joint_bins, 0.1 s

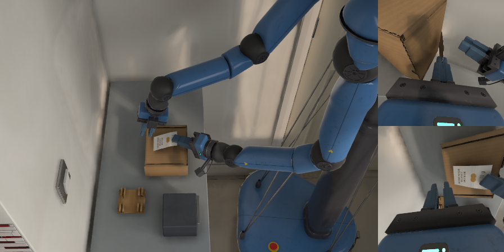R joints -30 32 57 -7 -74 -66, 615 61 150, 29 4 -96, -95 -11 -29, 17. L joints -19 -9 73 -16 15 -68, 513 52 104, 90 -38 -22, 25 3 97, 0. Torso joints 829. Base. Camera 385 960 1370, 6 -61 -79, -100 -9 0

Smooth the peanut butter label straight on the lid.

128 127 122 128 134 129 46 130 128 130 103 123 155 0 128 128 128 128
